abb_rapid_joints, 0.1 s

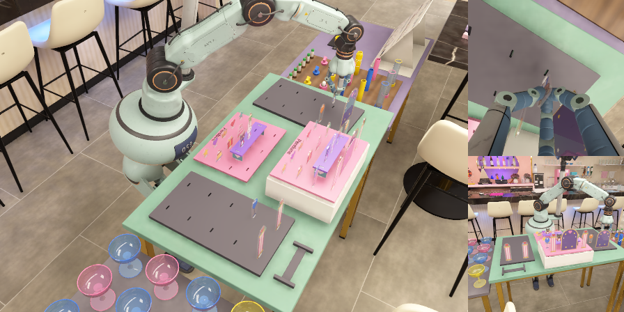R joints -40 40 67 -8 65 48, 461 392 92, 0 0 -100, 100 -9 1, 0, tips 0 -9 146, 4 4 146, -6 4 145. Torso joints 190. Base. Camera 779 -956 1019, -35 63 -69, 87 50 1
MoveAbsJ [-39.9,39.9,67.1,-7.8,64.9,47.9], vmax, fine, tool0;
g_MoveTo 0.0;
Set_thumb [0.0,-9.1,145.6];
Set_index [4.2,4.4,145.6];
Set_middle [-5.6,4.5,144.9];
Set_torso [189.7];
Set_base [0.0,0.0,0.0];

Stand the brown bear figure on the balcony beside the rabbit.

MoveAbsJ [-38.6,34.0,71.7,-7.5,66.1,46.4], vmax, fine, tool0;
g_MoveTo 38.1;
Set_thumb [0.0,19.1,124.8];
Set_index [-27.6,-15.7,111.5];
Set_middle [26.7,-15.2,112.6];
Set_base [-0.1,-0.1,0.0];
